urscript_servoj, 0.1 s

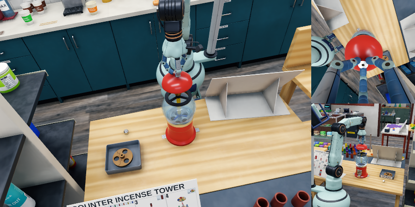R joints 20 0 81 4 90 40, 394 -125 411, -1 1 -100, 50 -87 -1, 16, tips 0 -15 146, 13 8 146, -15 9 147. Torso joints 143. Base. Camera 1082 -255 939, -71 3 -70, 16 98 -12
servoj([0.3517, -0.0085, 1.4051, 0.0729, 1.5661, 0.7025])
rq_move(226)
set_thumb([0.000, -0.015, 0.146])
set_index([0.013, 0.008, 0.146])
set_middle([-0.015, 0.009, 0.147])
set_torso([0.143])
set_base([0.000, 0.000, 0.0000])

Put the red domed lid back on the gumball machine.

servoj([0.3488, -0.0001, 1.4691, 0.0757, 1.5129, 0.6999])
rq_move(253)
set_thumb([-0.001, 0.006, 0.135])
set_index([-0.012, -0.004, 0.129])
set_middle([0.012, -0.009, 0.127])
